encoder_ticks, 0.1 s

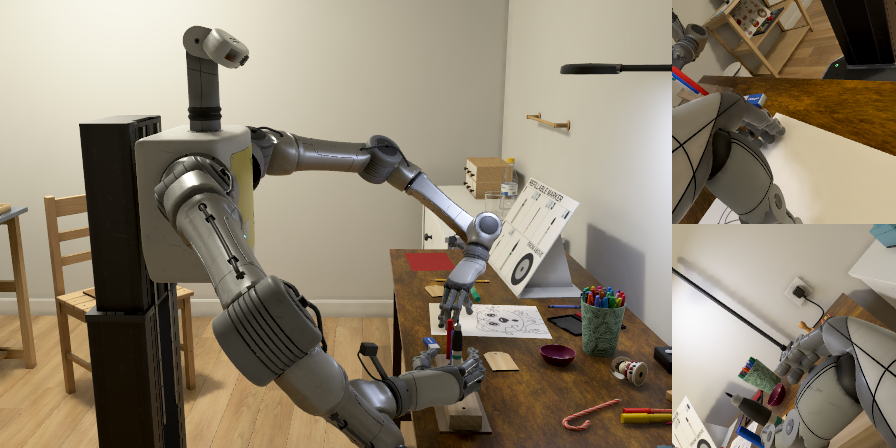R joints 41 71 -93 105 -93 -51 -110, 524 -191 115, 31 95 2, 95 -31 1, 54, tips 13 16 134, 25 86 135, 6 86 136, -11 86 131. L joints 72 53 -106 64 -33 69 55, 595 258 14, -1 -2 -100, 56 83 -2, 104, tips 9 10 133, 25 -112 135, 7 -112 135, -11 -113 131. Torso joints 673. Base. Camera 368 -1306 622, -4 97 -23, 100 4 -1
2514,2855,993,3239,990,1468,792,54,13,16,134,25,86,135,6,86,136,-11,86,131,2866,2655,841,2773,1670,2831,2674,104,9,10,133,25,-112,135,7,-112,135,-11,-113,131,673,0,0,2048

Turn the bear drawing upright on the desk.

2501,2844,998,3234,999,1450,790,54,13,16,134,25,85,136,6,86,136,-11,86,131,2863,2649,840,2764,1670,2831,2671,104,8,10,133,25,-112,135,7,-112,136,-11,-113,131,673,0,0,2048
